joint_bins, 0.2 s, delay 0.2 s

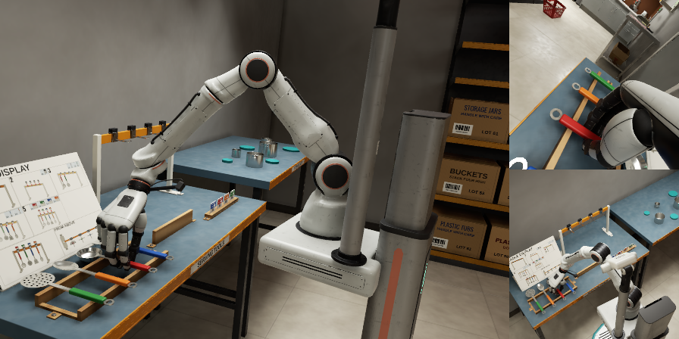R joints -25 36 104 -110 -52 76, 499 353 41, -1 0 -100, -16 99 0, 12, tips 21 48 176, 34 82 178, 9 82 178, -14 57 92, -30 56 83. Torso joints 502. Base. Camera -292 1181 595, 44 -87 -23, -87 -47 10

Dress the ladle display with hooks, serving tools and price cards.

129 119 130 128 123 136 1 128 128 128 128 128 128 129 127 128 128 128 126 128 128 127 128 128 128 128
